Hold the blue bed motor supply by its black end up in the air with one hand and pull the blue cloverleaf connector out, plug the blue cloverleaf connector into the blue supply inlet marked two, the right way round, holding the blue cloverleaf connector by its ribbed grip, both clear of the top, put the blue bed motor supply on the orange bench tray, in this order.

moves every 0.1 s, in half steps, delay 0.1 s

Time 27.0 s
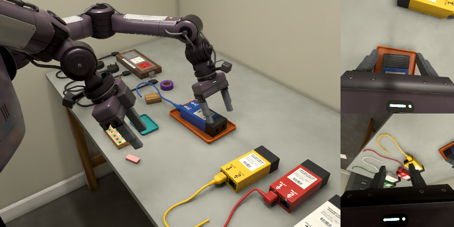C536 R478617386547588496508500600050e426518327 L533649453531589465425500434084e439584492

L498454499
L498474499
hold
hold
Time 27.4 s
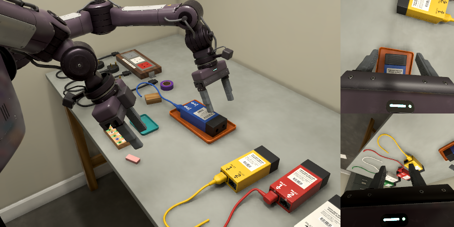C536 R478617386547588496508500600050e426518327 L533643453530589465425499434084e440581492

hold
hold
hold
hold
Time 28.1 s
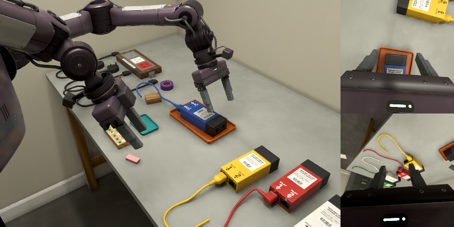C536 R478617386547588496508500600050e426518327 L533643453530589465425499434084e440581492

done
